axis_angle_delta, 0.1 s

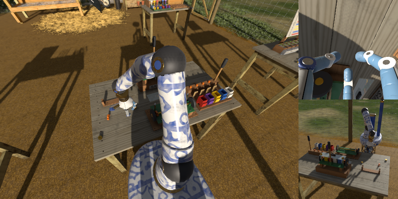R 478 86 130, 7 -9 -99, 96 -28 9, 32, tips 0 -24 147, 20 12 147, -21 12 146. Base. Camera 12 123 784, 60 -23 -77, -36 -93 0

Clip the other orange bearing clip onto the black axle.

position: 1.7 3.3 -1.4; rotation: 0.05 -0.15 -0.99 19.8; thumb: 0.0 0.1 0.1; index: 0.0 0.0 0.0; middle: 0.0 0.0 0.0
base: 0.0 0.0 0.0
